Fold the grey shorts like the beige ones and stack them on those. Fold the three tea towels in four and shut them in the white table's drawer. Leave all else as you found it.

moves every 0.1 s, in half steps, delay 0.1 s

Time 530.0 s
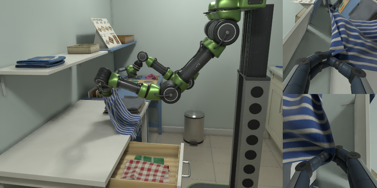C516 R450592664406528483472404494000t500495645i512502647m488503647e573599661 L437597601466526590545589492000t500502641i512495644m488495644e532584548

R462544507502504492500 L464546507498500492500
R464546507502502492500 L464546507498500492500
R466548505502502492500 L468548507498498492500
R472550505500500492500 L472550507498498492500
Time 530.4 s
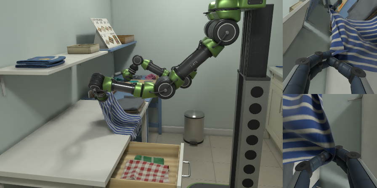C516 R443600665407533485468406494000t500495645i512502647m488503647e569596661 L430605602467528590549587491000t500502641i512495644m488495644e526577549

R480550505502500492500 L480550505498500494500
R490548504502500490500 L488548502498500494500
R502540502502500490500 L500538500
R512528498502500492500 L510528498498498496500
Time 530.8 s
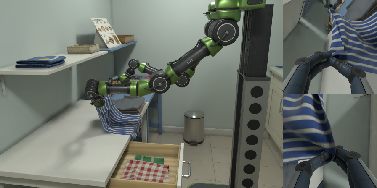C516 R440609666409538485463407493000t500495645i512502647m488504647e567595661 L426614603468530590552585490000t500502641i512495644m488495645e521571550

R514514498 L514516498
hold
Rt500525485
hold
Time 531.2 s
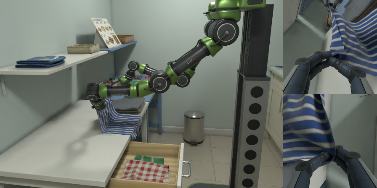C516 R441611666410540485460409493000t500495645i512502647m488504647e568595661 L428617602468531590554584490000t500502641i512495644m488495645e522573550

hold
hold
hold
L504494500
hold
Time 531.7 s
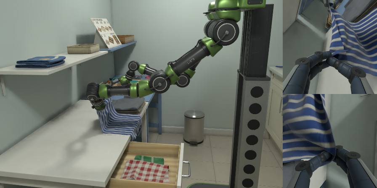C516 R441611666410541485460409493000t500495645i512502647m488504647e568595661 L427617603468531589554584490000t500502641i512495644m488495645e522573550

L504496502
hold
hold
hold
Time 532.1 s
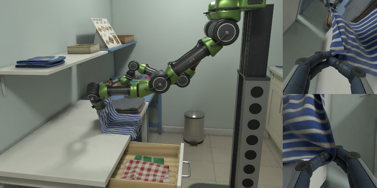C516 R441611666410541485460409493000t500495645i512502647m488504647e568595661 L427617603468531589554584490000t500502641i512495644m488495645e522573550

R512498500 L512498498
R524500497 L522496495500502498500
R542500497 L538496493498502496500
R552502494498502498500 L548498491498500494500
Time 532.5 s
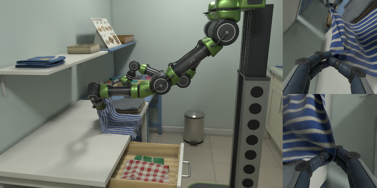C516 R444612665410541485460409493000t500495645i512502647m488504647e570597661 L430617602469532590555583490000t500502641i512495644m488495645e525576549

R556510494 L550508491498500494500
R554522494500504496500 L546520493500500494500m500515492
R550534495500504496500 L544528493500502494500
R548538495500504496500 L542534493500500494500
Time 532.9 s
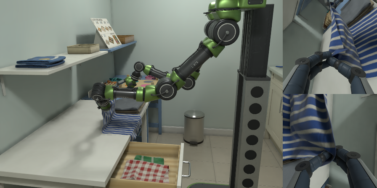C516 R453615664410542487458409494000t500495645i512502647m488504647e578601660 L438620601470534589557581489000t500502641i512495644m488495644e531583549

R548538493500504498500 L544536491498500494500
R548538493502504496500 L544536491498500494500
R548538493 L546536491
R548540493500504496500 L544536491500500494500
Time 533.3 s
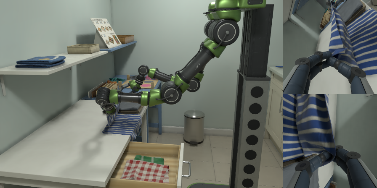C516 R461622663411544489456410495000t500495645i512502647m488504647e586604658 L445626599471536589560579488000t500502641i512495644m488495644e537588548

R546540491 L544536491500500494500
R546540491500504496500 L544536493500500494500
R546540491 L544536493500500494500
R548540491502504496500 L544536493
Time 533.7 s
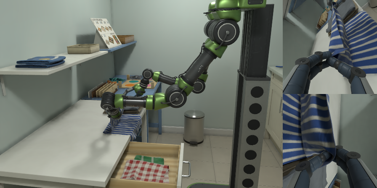C516 R468629662412546491454411496000t500495645i512502647m488504647e594606657 L452632598472537589563577488000t500502641i512495644m488495644e543592547

R546540491 L544538491500502494500
R546542491500504496500 L544538491500502494500
R546542493500504496500 L542538491500504492500
R544542493500504494500 L540538493500504492500
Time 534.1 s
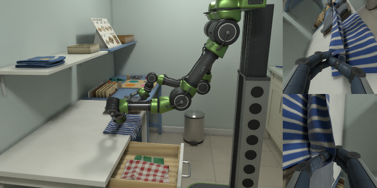C516 R476636660412548493452412497000t500495645i512502647m488504647e602608656 L459639596474538589565575487000t500502641i512495644m488495644e548596547

R544542493500506494500 L538538493502504492500
R542544491500506494500 L538538493502504492500
R542544491500506496500 L538538493502502492500
R540544491502506496500 L536538495500502494500
